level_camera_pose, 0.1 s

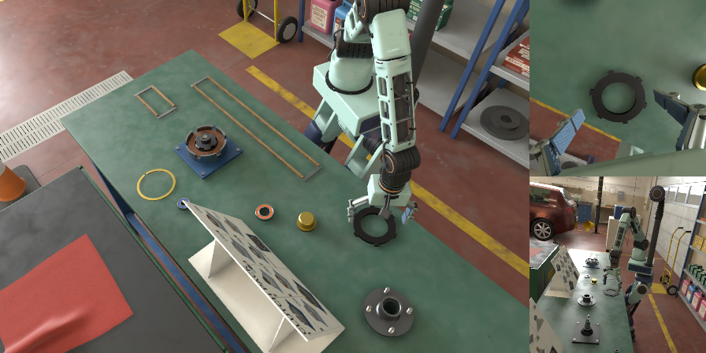R 291 1036 602, 0 100 1, -100 0 5, 138. Base. Camera 1077, -2 80 59, 100 3 0
R573759401500600501400500505138 B500500500

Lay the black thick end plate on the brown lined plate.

R573760401
